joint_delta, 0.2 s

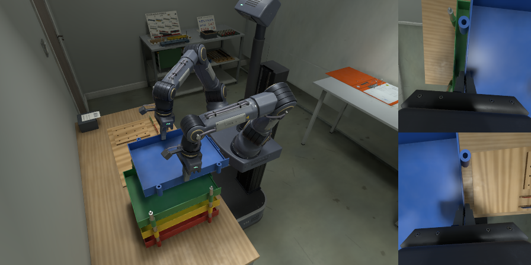R joints -44 43 -5 66 -17 78 43, 490 76 311, 14 0 -99, -1 -100 0, 3. L joints 27 16 29 83 -29 75 5, 489 329 311, 15 0 -99, -1 -100 0, 3. Torso joints 486. Base. Camera 679 821 977, -34 -68 -65, -90 44 0

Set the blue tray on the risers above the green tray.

R498501499506497493503497 L501504498501499499502497 B500500500
